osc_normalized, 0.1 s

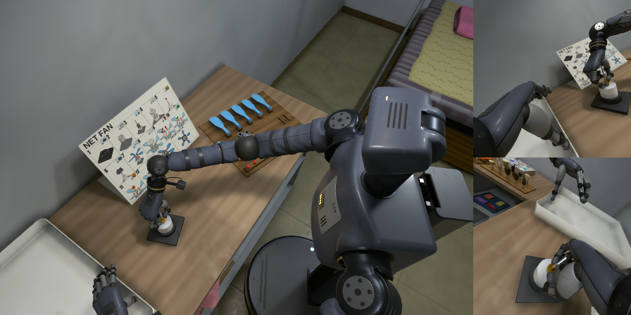R 619 -20 84, -20 6 -98, 39 92 -3, 8, tips 17 29 107, 18 61 108, 6 44 66, -10 42 59, -22 41 54. L 668 213 151, 16 -54 -82, -67 55 -50, 96, tips 15 12 123, 21 -106 124, 4 -106 125, -12 -107 122, -28 -104 102. Base. Camera 358 361 1088, 2 -57 -82, -99 -11 5

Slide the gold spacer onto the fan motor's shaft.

[0.001, -0.002, -0.008, 0.000, 0.000, 0.000, 0.87, 0.000, 0.000, 0.000, 0.000, 0.000, 0.000, 0.000, 0.000, 0.000, 0.000, 0.000, 0.000, 0.000, 0.000, 0.000, 0.000, 0.000, 0.000, 0.000, 0.000, 0.000, -1.00, 0.000, 0.000, 0.000, 0.000, 0.000, 0.000, 0.000, 0.000, 0.000, 0.000, 0.000, 0.000, 0.000, 0.000, 0.000, 0.000, 0.000, 0.000]
